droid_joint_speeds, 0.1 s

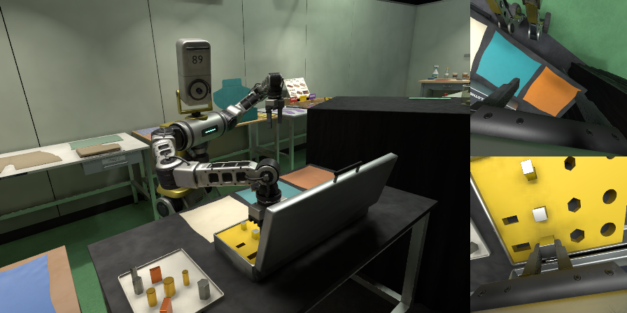R joints 83 44 -77 63 82 -94 40, 556 -339 80, 0 0 -100, 37 93 0, 25. L joints 154 67 -119 121 125 -104 52, 299 280 282, 0 0 -100, 0 100 0, 110. Torso joints 360. Base. Camera 855 -955 557, -52 80 -31, 85 53 -6

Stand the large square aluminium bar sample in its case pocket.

[-0.05, 0.00, 0.00, 0.00, -0.02, 0.05, 0.00, 0.83, 0.00, 0.00, 0.00, 0.00, 0.00, 0.00, 0.00, 0.00, 0.000, 0.000, 0.000, 0.00]
